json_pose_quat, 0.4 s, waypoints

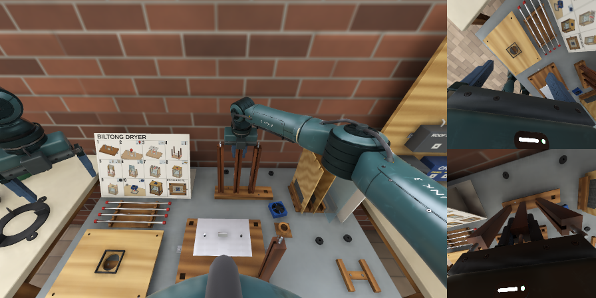R 630 -59 254, 15 0 -99, -3 -100 0, 26. L 390 389 372, 0 0 -100, 63 -77 0, 110. Base. Head 0 40. Camera 114 0 712, 77 0 -64, 0 -100 0
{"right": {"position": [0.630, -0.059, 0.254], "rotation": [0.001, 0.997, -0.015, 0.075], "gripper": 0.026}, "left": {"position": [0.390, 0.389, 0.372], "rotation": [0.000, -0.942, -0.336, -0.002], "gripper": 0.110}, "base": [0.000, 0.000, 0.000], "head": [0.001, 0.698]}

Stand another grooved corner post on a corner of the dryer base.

{"right": {"position": [0.629, -0.059, 0.280], "rotation": [0.001, 0.997, -0.019, 0.075], "gripper": 0.012}, "head": [0.003, 0.698]}
